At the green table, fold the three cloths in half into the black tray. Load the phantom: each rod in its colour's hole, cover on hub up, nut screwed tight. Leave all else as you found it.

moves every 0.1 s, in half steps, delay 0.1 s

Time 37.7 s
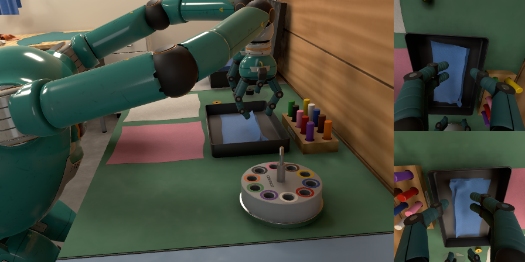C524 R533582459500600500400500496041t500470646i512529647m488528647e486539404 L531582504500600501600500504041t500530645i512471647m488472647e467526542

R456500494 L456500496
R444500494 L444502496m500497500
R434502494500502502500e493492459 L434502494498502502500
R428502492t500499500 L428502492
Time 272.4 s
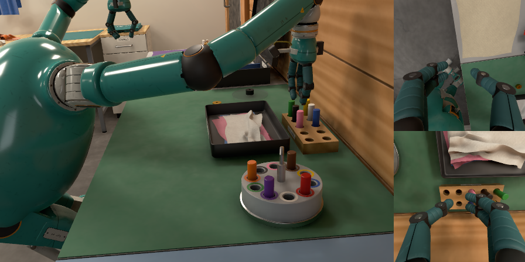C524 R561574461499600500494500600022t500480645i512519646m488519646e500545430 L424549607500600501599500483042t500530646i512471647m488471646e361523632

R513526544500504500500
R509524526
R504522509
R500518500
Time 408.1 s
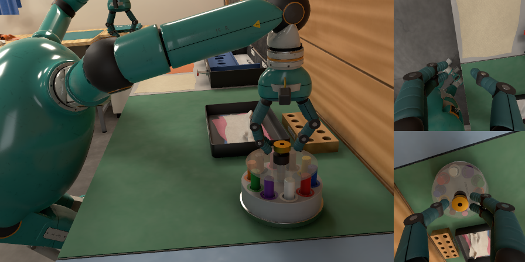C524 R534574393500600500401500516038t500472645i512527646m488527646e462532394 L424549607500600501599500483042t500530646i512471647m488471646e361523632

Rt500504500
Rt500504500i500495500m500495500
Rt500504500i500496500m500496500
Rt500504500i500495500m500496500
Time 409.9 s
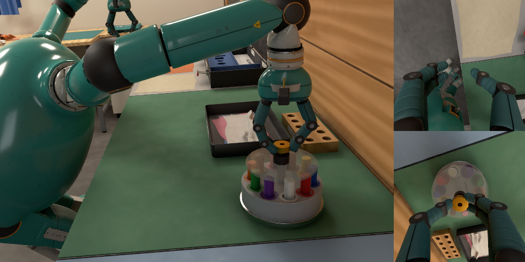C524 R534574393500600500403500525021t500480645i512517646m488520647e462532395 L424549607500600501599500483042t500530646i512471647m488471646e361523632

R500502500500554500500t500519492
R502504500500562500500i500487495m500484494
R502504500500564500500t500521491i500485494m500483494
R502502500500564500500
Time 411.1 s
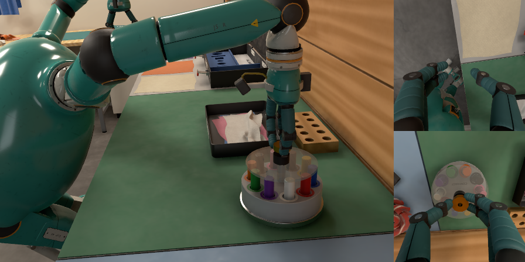C524 R533574393500600500509500600021t500481645i512517646m488520647e461528396 L424549607500600501599500483042t500530646i512471647m488471646e361523632

R504502499500564500500
R504504499500564500500
R504504499500564500500
R505504497498550500500
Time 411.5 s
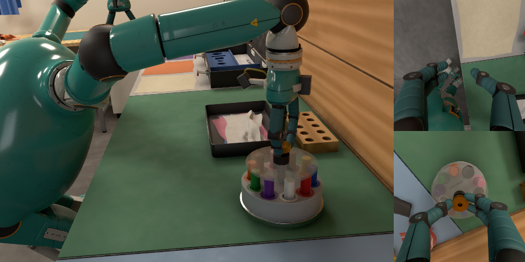C524 R533574394500600501555499584021t500481645i512517646m488520647e460527396 L424549607500600501599500483042t500530646i512471647m488471646e361523632

R505504497498524500500
R505504497500506500500
hold
hold
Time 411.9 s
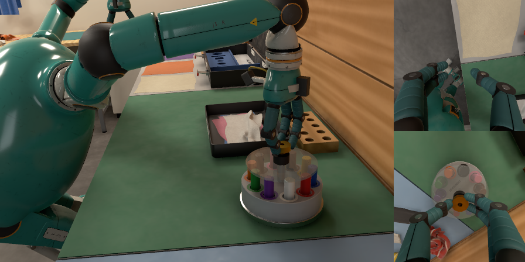C524 R533574394500600501564500577021t500481645i512517646m488520647e460527396 L424549607500600501599500483042t500530646i512471647m488471646e361523632

R505504497500508500500
R504504499500522500500
R502504498498538500500
R500504498498554500500
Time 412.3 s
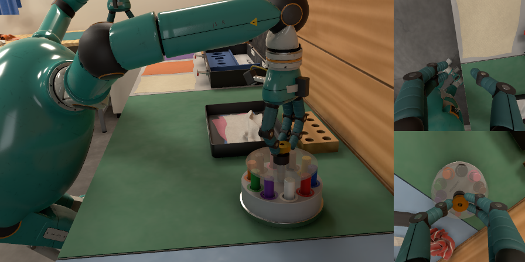C524 R533574394500600500575500566021t500481645i512517646m488520647e460526396 L424549607500600501599500483042t500530646i512471647m488471646e361523632

R500504498500564500500
R500504498500566500500
R500504498500568502500
R501502496500568502500
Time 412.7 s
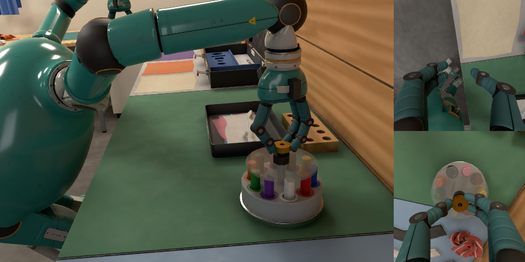C524 R533574394500600500598500522021t500481645i512517646m488520647e460524397 L424549607500600501599500483042t500530646i512471647m488471646e361523632

R501504496500568500500
R501504496500570500500
R499504496500570502500
R499504496500570502500
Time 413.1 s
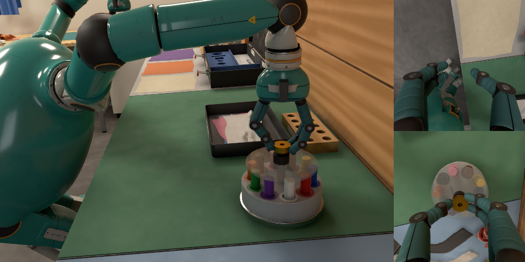C524 R533574394501600500595500470021t500481645i512517646m488520647e460523398 L424549607500600501599500483042t500530646i512471647m488471646e361523632

R499502496500568502500
R497504495500568502500
R497504495500570502500
R497502495500570502500
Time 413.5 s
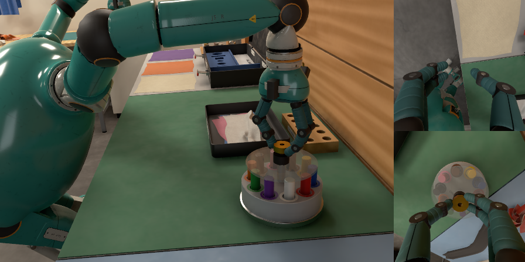C524 R534574394500600500568500426021t500481645i512517646m488520647e460521399 L424549607500600501599500483042t500530646i512471647m488471646e361523632

R497504495500570502500
R495504495498568502500
R495502495498568502500
R495502495500570502500
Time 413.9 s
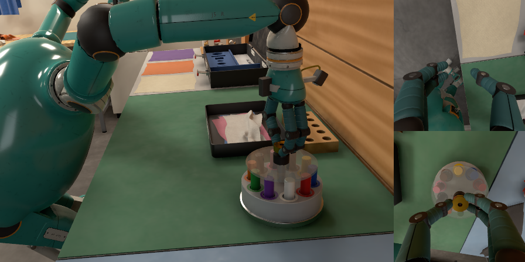C524 R534574394501600500522499402021t500481645i512517646m488520647e460519401 L424549607500600501599500483042t500530646i512471647m488471646e361523632

R495504497500570502500
R495504497500568502500
R493502496500568502500
R493502496500570502500
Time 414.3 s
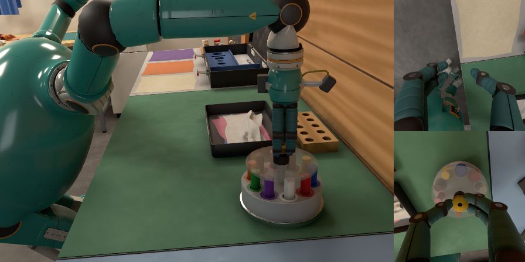C524 R534573394501600500470500405021t500480645i512516646m488520647e460517402 L424549607500600501599500483042t500530646i512471647m488471646e361523632

R493504496500570502500
R492502498500568502500
R492502498500564502500
R494502499500554502500
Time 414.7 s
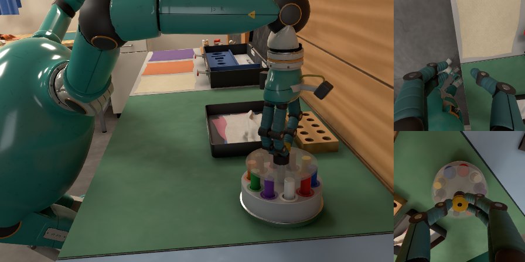C524 R534573394500600500427500431021t500480645i512516646m488519646e460514404 L425549607500600501599500483042t500530646i512471647m488471646e361523632

R494502499500538502500
hold
hold
hold
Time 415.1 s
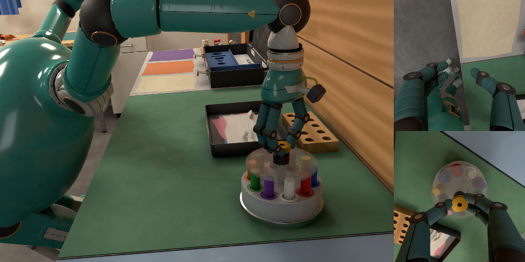C524 R534573394500600500417500445021t500480645i512516646m488519646e461514405 L424549607500600501599500483042t500530646i512471647m488471646e361523632

R500500500500500500500
hold
R498500500
hold
R500500500500500500500
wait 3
Rt500515495i500490497m500488496
Rt500504499i500497499m500496499
Rt500499500i500501500m500501500
Rt500498500i500502500m500502500
Rt500497500i500503500m500503500
Rt500496500i500505500m500504500
Rt500491500i500512500m500509500
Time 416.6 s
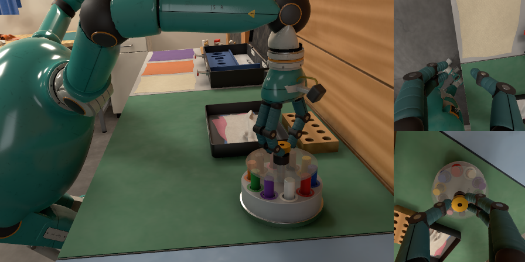C524 R534573394500600500416500445027t500477646i512519646m488522647e461514405 L424549607500600501599500483042t500530646i512471647m488471646e361523632

Rt500493500i500510500m500507500
hold
hold
hold
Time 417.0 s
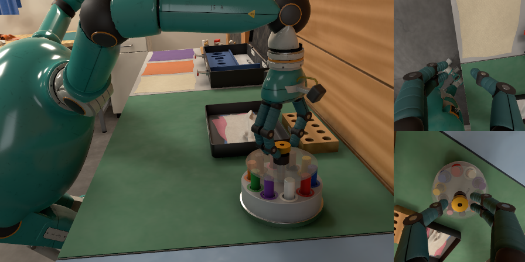C524 R534573394500600500416500445043t500469646i512529646m488530647e461514405 L424549607500600501599500483042t500530646i512471647m488471646e361523632

hold
R496502501500478500500
R494502501500452500500
R496502499500428500500
R498502500500408500500
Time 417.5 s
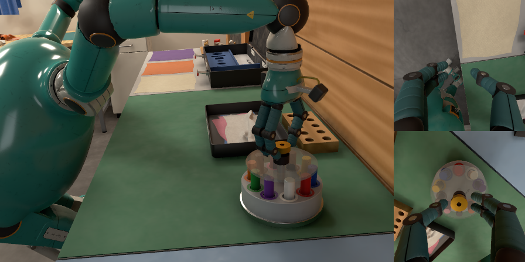C524 R533574394501600500432500426043t500469646i512530646m488530647e460515404 L424549607500600501599500483042t500530646i512471647m488471646e361523632

R500500500500400500500
R500500500500398500500
R500500500500398500500
R500500502500398500500
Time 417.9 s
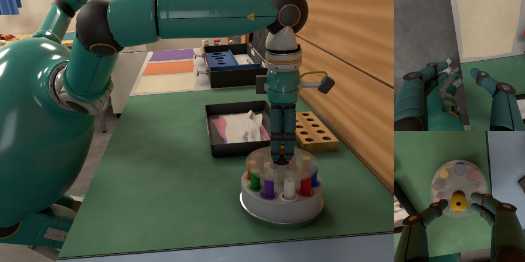C524 R533574394500600500502500400043t500469646i512530646m488530647e459518401 L424549607500600501599500483042t500530646i512471647m488471646e361523632

R500500500500398500500
R500500500500398500500
R500500500500398500500
R500500500500398500500
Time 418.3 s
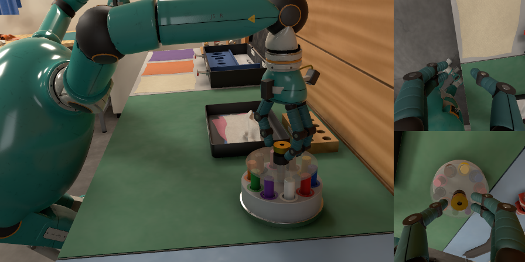C524 R533574394500600500571500430043t500469646i512530646m488530647e459521399 L424549607500600501599500483042t500530646i512471647m488471646e361523632

R500500500500398500500
R500500500500398500500
R500500500500398500500
R500500500500398500500
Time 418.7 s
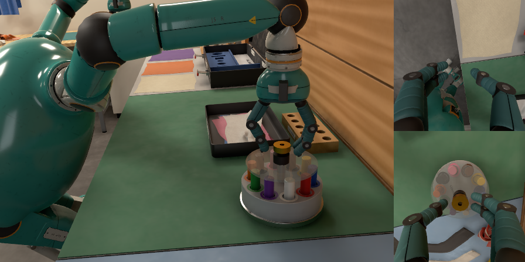C524 R533574394500600500600500490043t500469646i512530646m488530647e460523398 L424549607500600501599500483042t500530646i512471647m488471646e361523632

R500500500500396500500
R500500500500396500500
R500500502502398500500
R500500500500398500500
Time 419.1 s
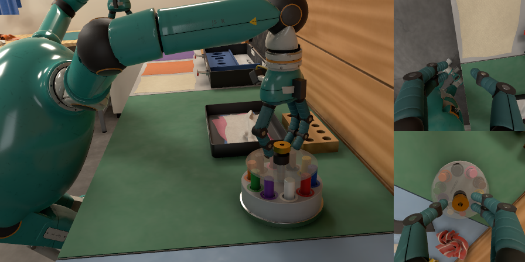C524 R533574394500600500577500563043t500469646i512530646m488530647e460525397 L424549607500600501599500483042t500530646i512471647m488471646e361523632

R500500500500398498500
R500500500500398500500
R498500498500398500500e501514494
R500500500500398500500
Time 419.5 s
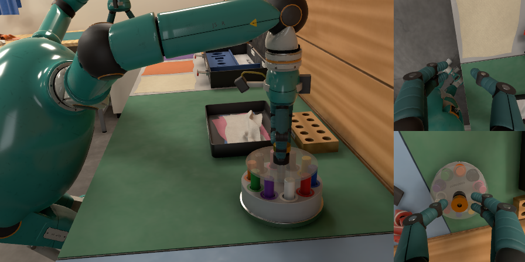C524 R533574394500600500501500600043t500469646i512530646m488530647e460528396 L424549607500600501599500483042t500530646i512471647m488471646e361523632

R500500500500398500500
R500500500500398500500
R500500500500398500500
R500502500500402500500
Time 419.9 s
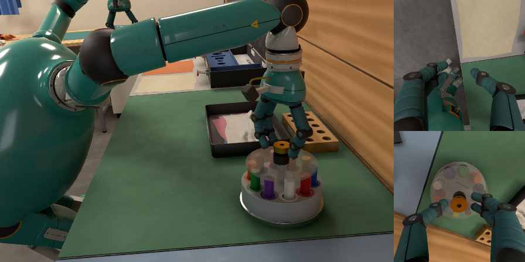C524 R533574394500600500431500572043t500469646i512530646m488530647e460529395 L424549607500600501599500483042t500530646i512471647m488471646e361523632

R500502500500420500500
R500500502500442498500
R500498502500468498500
R500498500500490500500
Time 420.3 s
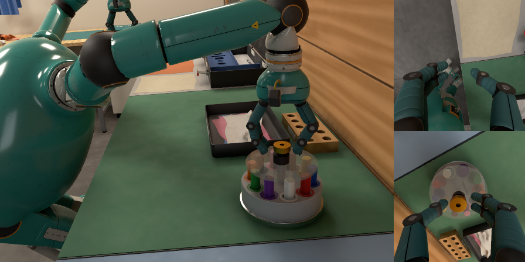C524 R533575394500600500404500526043t500469646i512530646m488530647e460530395 L424549607500600501599500483042t500530646i512471647m488471646e361523632

hold
hold
R500500498t500502500i500499500m500498500
R502500498t500509498i500494499m500493498
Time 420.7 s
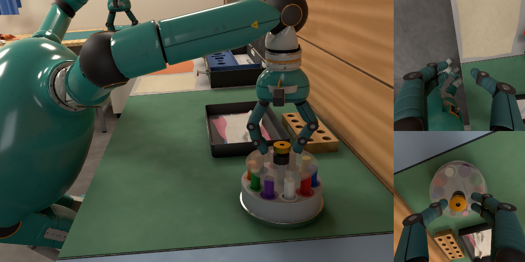C524 R533574394500600500403500525043t500469646i512530646m488530647e460530395 L424549607500600501599500483042t500530646i512471647m488471646e361523632

R504500499t500503499i500499500m500498499
Rt500510497i500492498m500492498
R502500500t500498501i500500501m500500501
Rt500504500i500497500m500498500
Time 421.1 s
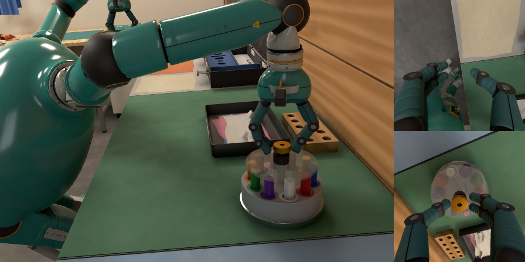C524 R534574394500600500403500525030t500477644i512524645m488524645e461530395 L424549607500600501599500483042t500530646i512471647m488471646e361523632

Rt500509498i500494499m500494499
Rt500518494i500486496m500486496
Rt500519493i500485496m500485496
Rt500518493i500488497m500486496
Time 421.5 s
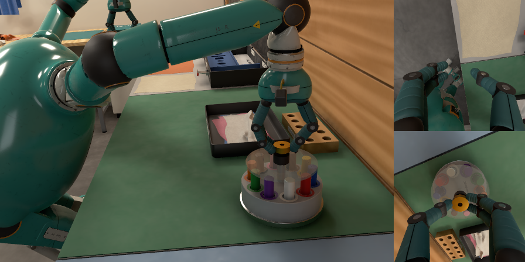C524 R534574394500600500403500525022t500480644i512519645m488521645e461530395 L424549607500600501599500483042t500530646i512471647m488471646e361523632

Rt500518493m500486496
Rt500519493m500486496
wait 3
R498500500500502500500
R498500500500516500500
R498502500500536500500
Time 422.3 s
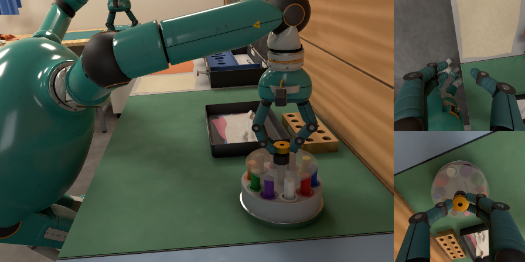C524 R534574394500600500405500530021t500481644i512518645m488520646e461530395 L424549607500600501599500483042t500530646i512471647m488471646e361523632

R498502500500558500500
R496504499500574502500
R496504501500580502500
R496502501500582500500
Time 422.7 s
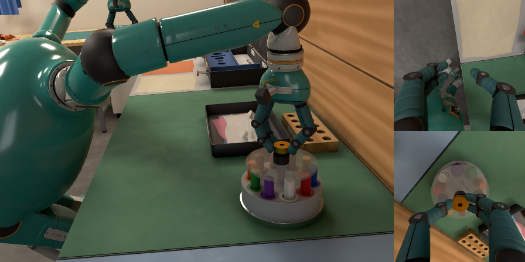C524 R534574393500600500431500573021t500481644i512518645m488520646e461528396 L424549607500600501599500483042t500530646i512471647m488471646e361523632

R498502502500582500500
R498502502500582502500
R498502502500582502500
R498502502500582500500
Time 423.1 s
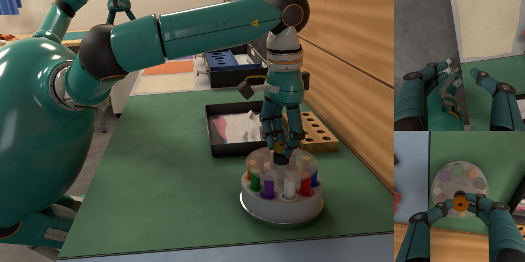C524 R533574393500600500487500599021t500481644i512518645m488520646e460527396 L424549607500600501599500483042t500530646i512471647m488471646e361523632

R497504503500582500500
R497502503500582500500
R497502503502582500500
R497504503502582500500
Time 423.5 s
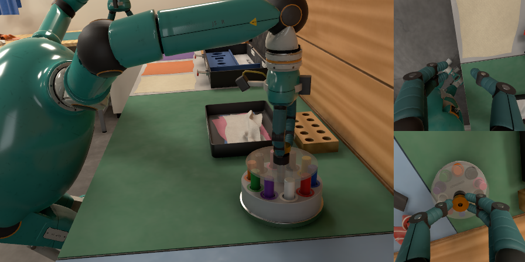C524 R533574394500600500540500592021t500481644i512518645m488520646e460525397 L424549607500600501599500483042t500530646i512471647m488471646e361523632

R499502504500582502500
R499502504500582502500
R499504504500582500500
R499504504500582500500
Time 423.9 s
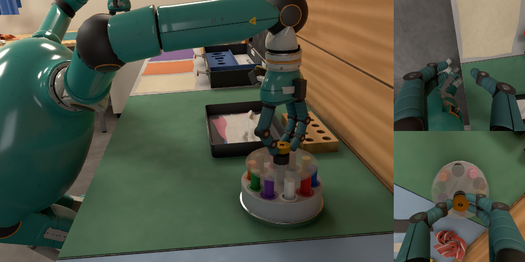C524 R533574394500600500589500545021t500481644i512518645m488521646e459522398 L424549607500600501599500483042t500530646i512471647m488471646e361523632

R501502504502582500500
R502502502502582500500m500484494
R502504502500582502500
R502504502500582502500
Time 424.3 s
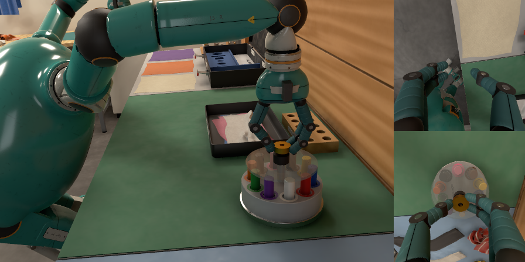C524 R533574394500600500599500484021t500481644i512518645m488521646e459520399 L424549607500600501599500483042t500530646i512471647m488471646e361523632

R502502502500582500500
R502502502500582500500
R502504500500582500500
R502504500500580500500
